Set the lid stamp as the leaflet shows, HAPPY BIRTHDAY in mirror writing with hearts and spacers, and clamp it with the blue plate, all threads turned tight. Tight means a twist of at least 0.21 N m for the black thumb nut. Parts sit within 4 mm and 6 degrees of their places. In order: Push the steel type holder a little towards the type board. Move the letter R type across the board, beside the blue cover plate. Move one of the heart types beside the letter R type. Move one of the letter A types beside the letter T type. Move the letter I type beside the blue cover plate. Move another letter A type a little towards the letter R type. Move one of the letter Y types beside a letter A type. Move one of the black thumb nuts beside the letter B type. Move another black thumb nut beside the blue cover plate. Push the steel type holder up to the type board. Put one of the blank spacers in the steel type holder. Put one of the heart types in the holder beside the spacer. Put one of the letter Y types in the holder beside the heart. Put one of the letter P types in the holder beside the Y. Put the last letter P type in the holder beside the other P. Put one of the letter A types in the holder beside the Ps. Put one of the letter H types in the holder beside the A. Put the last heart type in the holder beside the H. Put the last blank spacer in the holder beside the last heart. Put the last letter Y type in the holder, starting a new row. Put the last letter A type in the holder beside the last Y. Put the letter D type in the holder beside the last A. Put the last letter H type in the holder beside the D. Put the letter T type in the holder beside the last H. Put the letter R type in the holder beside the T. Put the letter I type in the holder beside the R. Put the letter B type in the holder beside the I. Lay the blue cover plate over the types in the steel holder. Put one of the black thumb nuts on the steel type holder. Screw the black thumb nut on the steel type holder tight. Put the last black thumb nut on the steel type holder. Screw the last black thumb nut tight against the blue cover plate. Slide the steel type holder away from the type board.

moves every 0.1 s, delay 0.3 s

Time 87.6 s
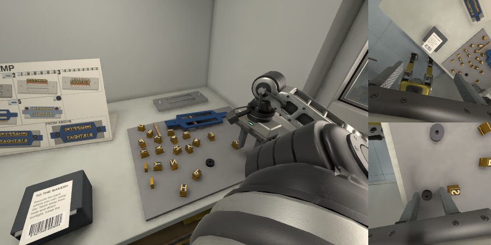C535 R547596341498600499451500587042e591567290 L428505288500600500558500581110e441475221 E445535

R500503500
R500507500
R500511500
R500513500
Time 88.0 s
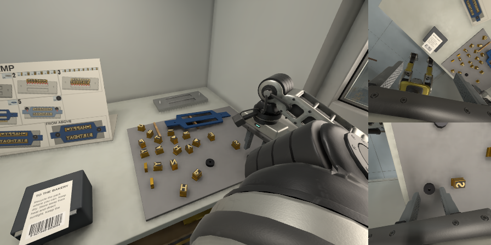C535 R551597341500600500451500587042e592567288 L428505288500600500558500581110e441475221 E445535

R500511500
R500507500500500500477
R500503500
hold
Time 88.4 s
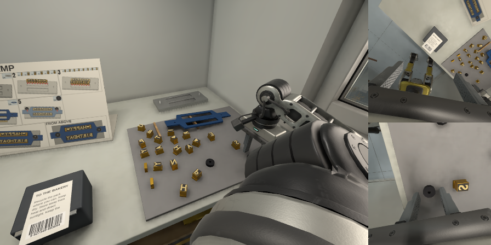C535 R551601341500600500451500587042e592568286 L428505288500600500558500581110e441475221 E445535

hold
hold
R500495500500500500493
R499488500
R498483500
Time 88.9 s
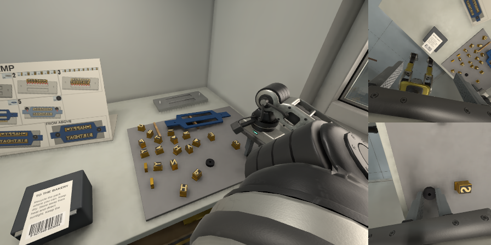C535 R551603341500600500451500587026e592568285 L428505288500600500558500581110e441475221 E445535

R496482501
R486486504
R472491508
R457495511
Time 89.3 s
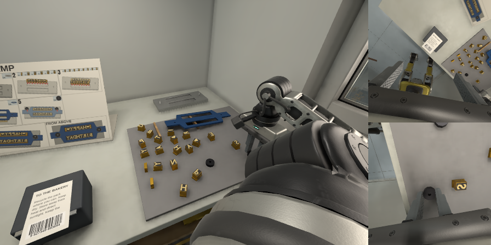C535 R550597341500600500451500587026e592568287 L428505288500600500558500581110e441475221 E445535

R446498514e485484550
R442500516e480477554
R440500516e475471555
R439500516e471465553
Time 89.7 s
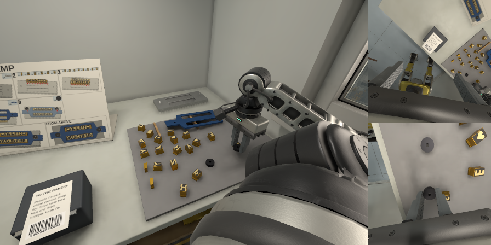C535 R536594345501600500451500587026e589566300 L428505288500600500558500581110e441475221 E445535

R439500516e466453550
R440500516
R439500515
R439500516
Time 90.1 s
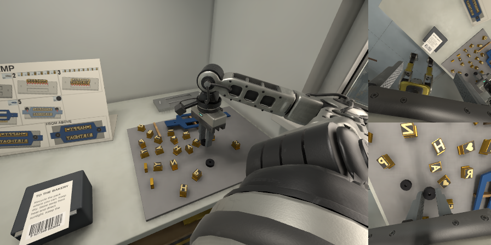C535 R514594351501600500450501587026e579553323 L428505288500600500558500581110e441475221 E445535

R439500516
R439500516e429455513
R439500516e427463505
R442500517e432479500
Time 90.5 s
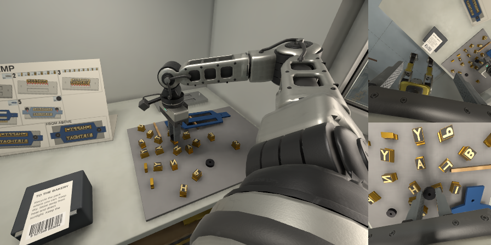C535 R488594358501600500451501587026e557528341 L428505288500600500558500581110e441475221 E445535

R448503514
R461507510
R475510506
R488513503
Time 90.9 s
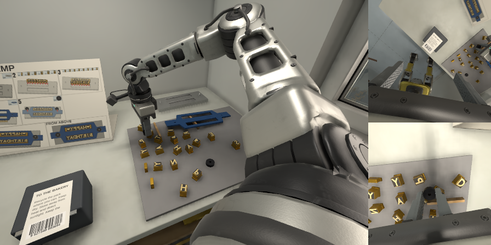C535 R460594365501600500451501587026e526512344 L428505288500600500558500581110e442475221 E445535

R496515502
R500514501
R501511500
R500506500
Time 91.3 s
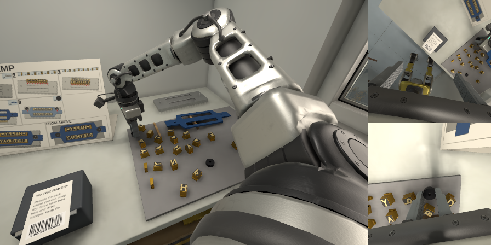C535 R451599367501600500451500587026e513515344 L428505288500600500558500581110e442475221 E445535

R500503500
hold
hold
R500502500499500500517
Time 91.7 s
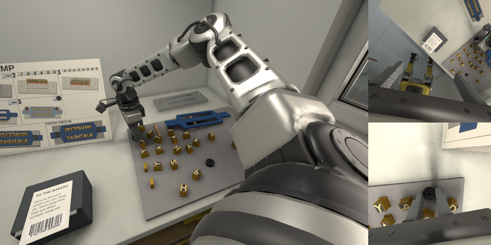C535 R451603368500600500451500587026e512517344 L428505288500600500558500581110e441475221 E445535

hold
R500501500500500500500
hold
R500497500
R500493500
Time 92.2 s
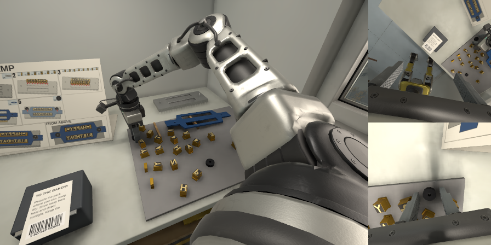C535 R451603368500600500451501587043e512517344 L428505288500600500558500581110e441475221 E445535

R500488500
R500484500
R504485499
R511489495
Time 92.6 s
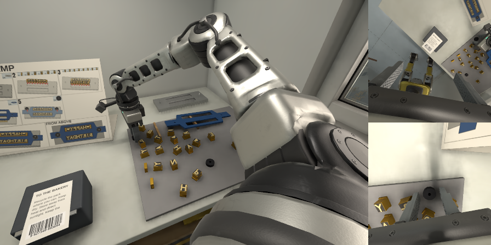C535 R451602367500600500451500587043e512516344 L428505288500600500558500581110e441475221 E445535

R523491490
R538491483
R549492478e556495499
R555495475e564505497
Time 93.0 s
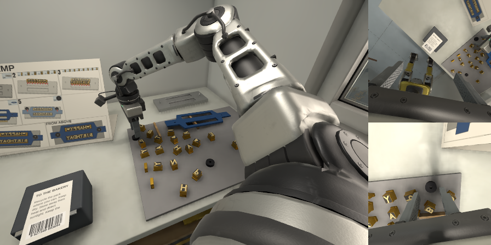C535 R452597367500600500451500587043e515513344 L428505288500600500558500581110e442475221 E445535

R555498474e565517494
R552499475
R548500478
R540502481
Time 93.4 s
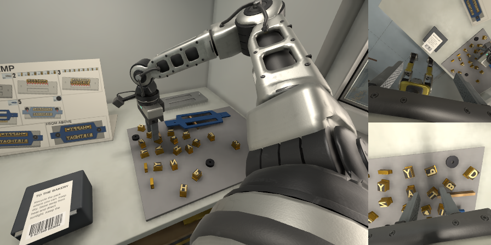C535 R473593358500600500451500587043e538511343 L428505288500600500558500581110e441475221 E445535

R533503483e537580482
R530503485e526571478
R535505485e524557471
R543508482e529545461
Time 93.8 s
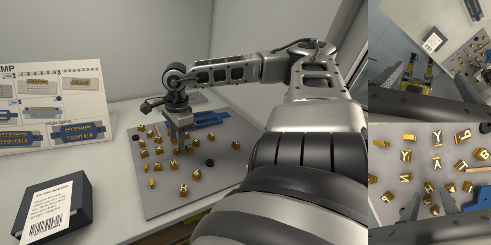C535 R492593348499600500451499587043e564532338 L428505288500600500558500581110e441475221 E445535

R545509482e531528458
R535507486e525513466
R521505492e514507479
R510502497e506503491
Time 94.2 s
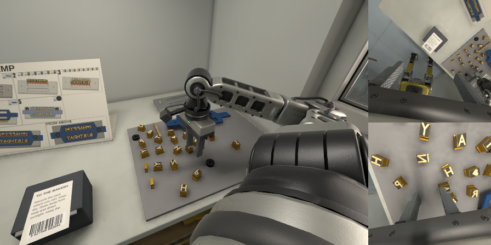C535 R504594342499600500450499587043e575559325 L428505288500600500558500581110e441475221 E445535

hold
hold
hold
R500505500
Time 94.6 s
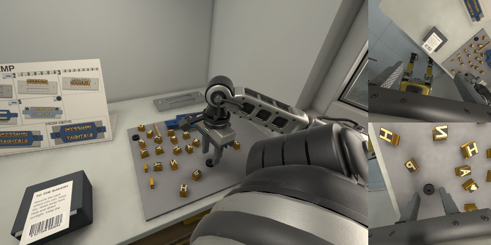C535 R517597336500600500451500587043e582563314 L428505288500600500558500581110e441475221 E445535

R500509499
R501512499
R500513500
R500511500
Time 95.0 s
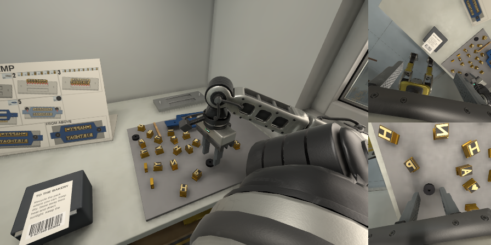C535 R517597336500600500451500587043e582563314 L428505288500600500558500581110e441475221 E445535

R500507500500500500477
hold
R500501500
hold
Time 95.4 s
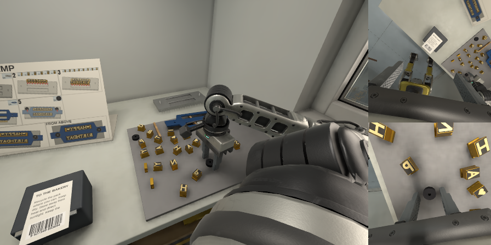C535 R517602336500600500451500587043e583564313 L428505288500600500558500581110e441475221 E445535

R500499500
R500494500500500500493
R500487500
R500483501500499500500
R499483503500497500500e499489508
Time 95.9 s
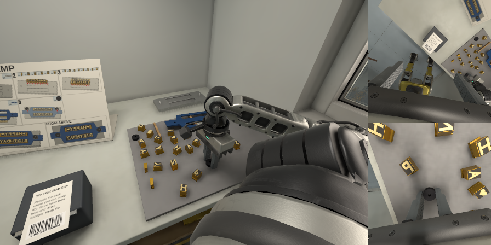C535 R517603336500600500451501587026e583564312 L428505288500600500558500581110e441475221 E445535

R498486512500491500500e500481512
R496491522500483500500e497481515
R494495534500474500500
R493498542500467500500
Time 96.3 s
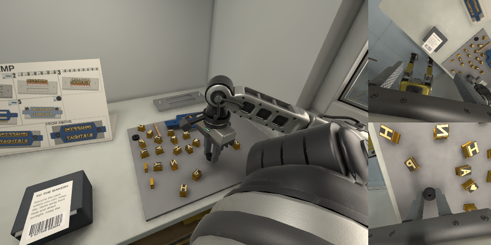C535 R517597337500600500449500586025e582562315 L428505288500600500558500581110e441475221 E445535

R492500546501463500500
R492501547501462501500
R492501545501464501500
R493503540501468500500
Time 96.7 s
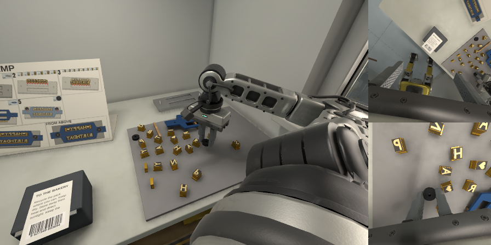C535 R515594350501600499422501562025e579554322 L428505288500600500558500581110e441475221 E445535

R495507529501476500500
R497510519501485500500
R499513509500493500500
R500515502
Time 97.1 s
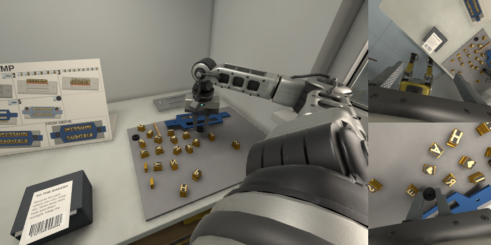C535 R511595371500600500401500510025e572545331 L428505288500600500558500581110e441475221 E445535

R500514500
R500511500
R500506500
R500503500
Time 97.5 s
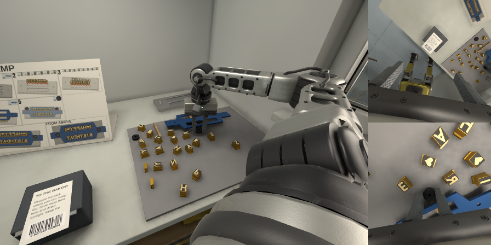C535 R511600374500600500400500501025e570542333 L428505288500600500558500581110e441475221 E445535

hold
R500501500
hold
hold
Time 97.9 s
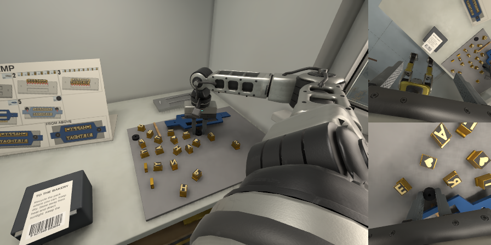C535 R511603374500600500400500501025e570541334 L428505288500600500558500581110e441475221 E445535

R500501500500500500517
hold
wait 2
R500497500
R500493500
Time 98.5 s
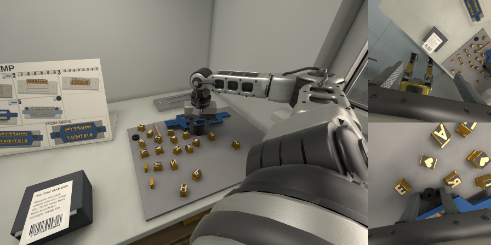C535 R511604374501600500400501501042e570541334 L428505288500600500558500581110e441475221 E445535

R500485500
R500475500
R500467500
R500461499500499500500
R500460498500494500500
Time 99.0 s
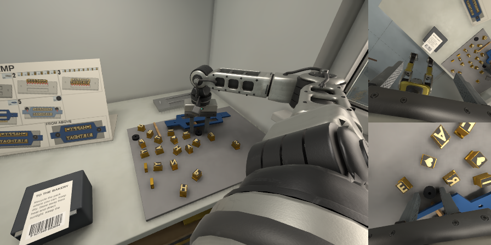C535 R511600374500600500400500501042e570542333 L428505288500600500558500581110e441475221 E445535

R500462496500486500500
R499469493500476500500
R499477490500467500500
R499486489500462500500
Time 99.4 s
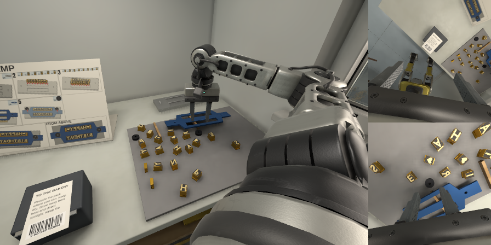C535 R511584374500600500400500497042e570541334 L428505288500600500558500581110e441475221 E445535

R500495488500460499500
R500499488500460499500
R500501489499460500500
R500501489499461500500
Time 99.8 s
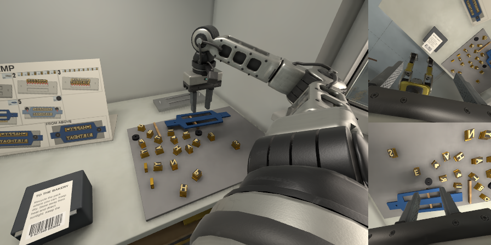C535 R510574370500600500408500460042e569541334 L428505288500600500558500581110e441475221 E445535

R500500489500463500500e504502497
R499500491500470500500
R499500494500479500500
R500500497500489500500
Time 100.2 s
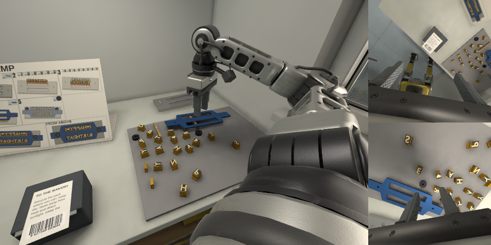C535 R510574365500600500453500412042e570543333 L428505288500600500558500581110e441475221 E445535

R500500499500496500500
hold
hold
B500500502
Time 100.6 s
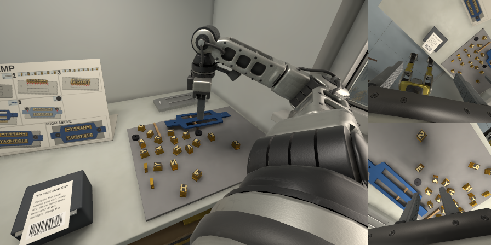C535 R510574362500600500484500401042e571543332 L428505288500600500558500581110e441475221 E445535

B500500508
B500500517
B500500527
R499500500 B500500536
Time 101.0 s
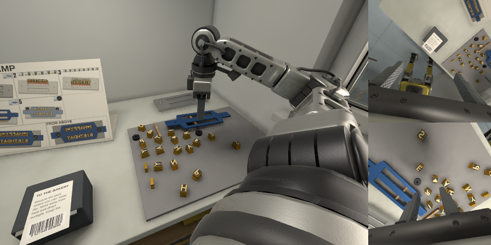C535 R510574362500600500485500401042e571543332 L428505288500600500558500581110e441475221 E445535

L499500499 B500500545
B500500552
R499500500 B500500559
R499500500500499500500 B500500565
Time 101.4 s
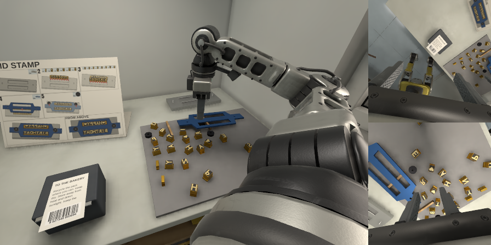C535 R510574362500600500485500401042e573543331 L428505288500600500558500581110e441475222 E445535

B500500571
B500500575
B500500578
B500500580
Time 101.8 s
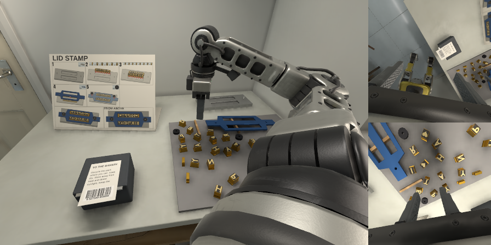C535 R510574362500600500485500401042e574543331 L428505288500600500558500581110e441475223 E445535

B500500582
B500500582
B500500581
B500500579
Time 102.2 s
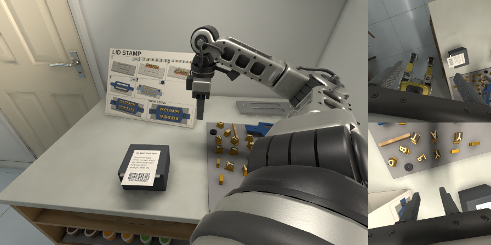C535 R510574362500600500485500401042e574543331 L428505288500600500558500581110e441475223 E445535

B500500576
B500500571
B500500566
B500500560
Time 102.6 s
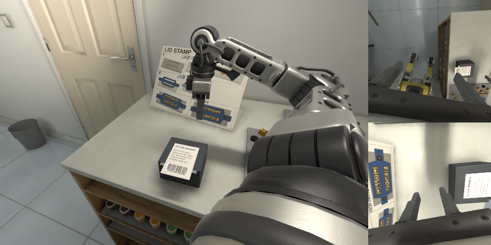C535 R510574362500600500485500401042e574543331 L428505288500600500558500581110e441475223 E445535

B500500553
B500500546
R501500500 B500500538
B500500529
